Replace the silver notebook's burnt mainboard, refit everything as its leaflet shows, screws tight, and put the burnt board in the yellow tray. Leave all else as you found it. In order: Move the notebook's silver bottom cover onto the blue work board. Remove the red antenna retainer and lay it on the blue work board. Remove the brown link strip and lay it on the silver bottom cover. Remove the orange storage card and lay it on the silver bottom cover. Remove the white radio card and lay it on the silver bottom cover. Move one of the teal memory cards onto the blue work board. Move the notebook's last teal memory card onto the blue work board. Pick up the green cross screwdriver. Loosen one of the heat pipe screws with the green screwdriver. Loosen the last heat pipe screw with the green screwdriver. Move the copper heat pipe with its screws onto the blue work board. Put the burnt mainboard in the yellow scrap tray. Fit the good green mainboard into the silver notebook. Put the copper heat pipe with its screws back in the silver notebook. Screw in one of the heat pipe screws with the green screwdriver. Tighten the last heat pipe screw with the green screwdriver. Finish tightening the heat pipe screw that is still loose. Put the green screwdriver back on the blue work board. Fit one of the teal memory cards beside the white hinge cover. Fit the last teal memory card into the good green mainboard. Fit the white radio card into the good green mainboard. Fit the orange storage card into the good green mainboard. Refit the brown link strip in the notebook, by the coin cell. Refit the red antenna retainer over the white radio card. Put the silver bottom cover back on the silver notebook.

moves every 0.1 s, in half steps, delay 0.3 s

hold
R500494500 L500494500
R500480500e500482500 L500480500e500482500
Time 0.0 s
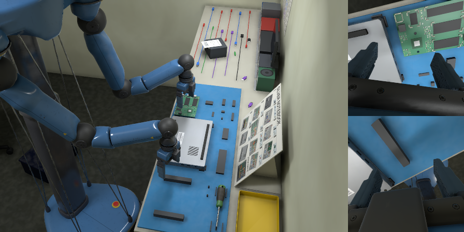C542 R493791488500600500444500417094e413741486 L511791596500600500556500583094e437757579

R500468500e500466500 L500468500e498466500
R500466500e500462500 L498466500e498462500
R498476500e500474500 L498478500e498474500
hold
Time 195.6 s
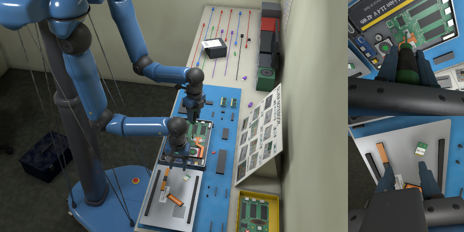C542 R501792490500600500598500480044e426745512 L519777548499600500588500547030e462739599

L498504499498620499500
L498502499498618499500
L498502499498618499500
L500502500498620499500
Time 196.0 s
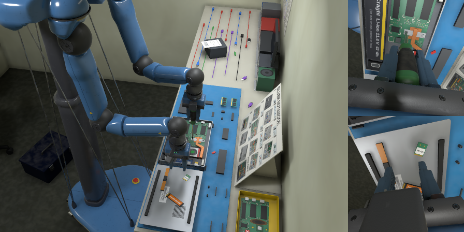C542 R502792490500600500598500480044e426745512 L519777548500600501596501470030e462739599

L500504500500620500500
L499504502500618500500
L499504502498618499500
L501502503499612502500
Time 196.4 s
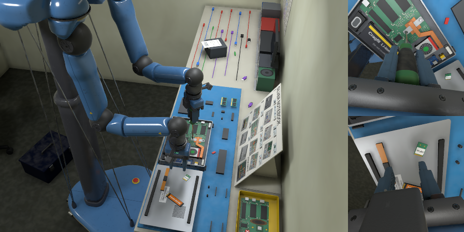C542 R502792489500600500598500480044e426745512 L519777548500600501536500407030e461739599

L502502501499570502500
L500502500500524500500
hold
hold
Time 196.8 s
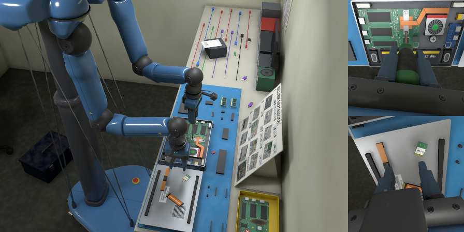C542 R501792489500600500598500480044e426745512 L519777549500600500456500410030e461739600

L500498500
L500494500500492500500
L500492500500450500500
L499494497500404500500
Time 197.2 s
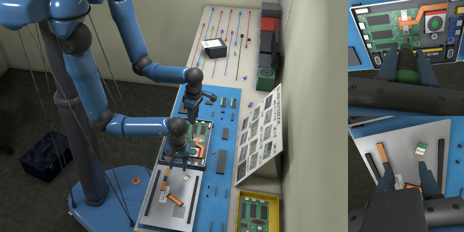C542 R502792489500600500598500480044e426745512 L519777549500600500452500412030e461739600

L499498497500386500500
L498500499500384500500
L500498500500382500500
L501498498500382500500
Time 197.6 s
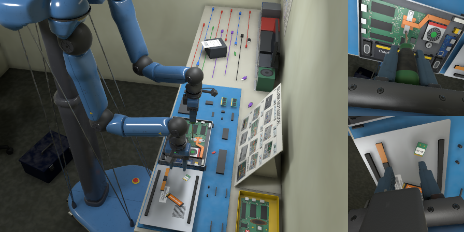C542 R502792489500600500598500480044e426745512 L519776548500600500499500400030e461739599

L501500498500382500500
L501500498500382500500
L503498499500382500500
L502498501500382500500
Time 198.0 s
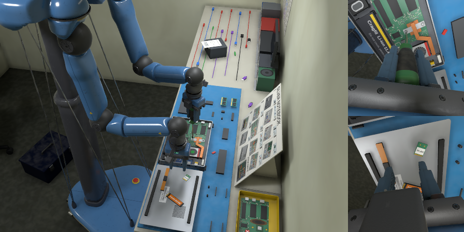C542 R502792489500600500598500480044e426745512 L519777548500600500584500445030e461739599

L502500501500382500500
L502500501500382500500
L502498501500382500500
L502498501500382500500
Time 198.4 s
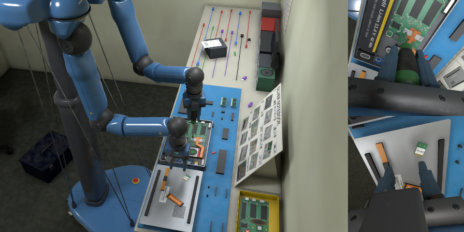C542 R502792489500600500598500480044e426745512 L519777548500600500598500521030e462739599

L499498502500382500500
L499500502500382500500
L499500502500382500500
L499498502500382500500
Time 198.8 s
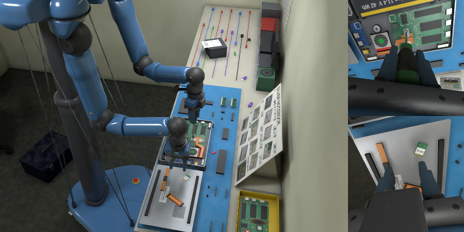C542 R502792489500600500598500480044e426745512 L520776548500600500545500589030e462739599

L499498502500382500500
L499500502500382500500
L499500502500382500500
L497500501500390500500
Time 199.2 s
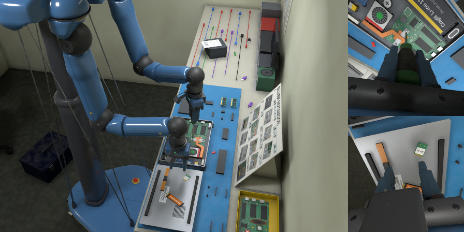C542 R502792489500600500598500480044e426745512 L520776548500600500448500586030e462739599

L497504501500432500500
L499508502501484498500
L500506500501546498500
L502504501500594500500
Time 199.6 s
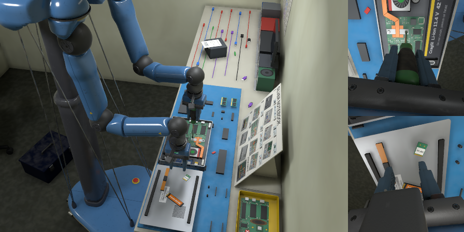C542 R502792489500600500598500480044e426745512 L519777549500600500405500531030e462739599

L503504499500614500500
L503504499500618500500
L503504499500620500500
L501502498500620500500
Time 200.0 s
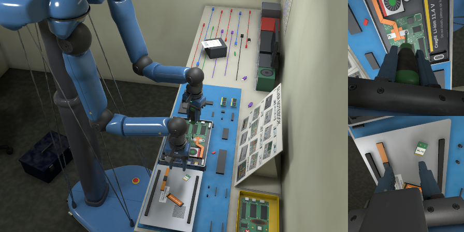C542 R501792489500600500598500480044e426745512 L519777549500600500435500576030e461739599

L501502498499618497500
L501502498499618497500
L501502498498618499500
L501504498500620500500
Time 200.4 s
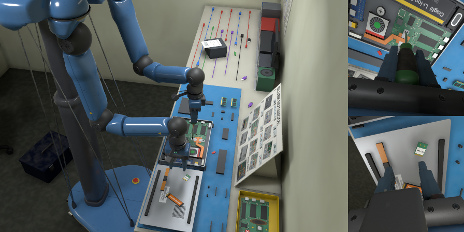C542 R502792489500600500598500480044e426745512 L519777548499600500519500598030e462739599

L501504498501620498500
L499502497499620497500
L498504499498618499500
L501504498498618499500
